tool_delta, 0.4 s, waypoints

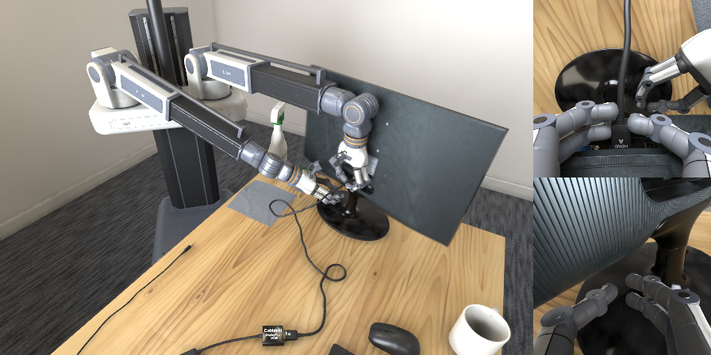R 227 642 777, 90 43 -9, -9 -1 -100, 8, tips 0 -14 145, 12 12 147, -12 11 146. L 234 552 714, 3 100 6, -52 -4 85, 10, tips 0 14 128, 12 -11 129, -12 -16 131. Camera 680, -1 59 81, 100 1 0

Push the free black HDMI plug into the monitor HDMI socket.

R483496507502496501501t500499500i500501499m500503503 L488500501500500498490t500486491i500509494m500515493
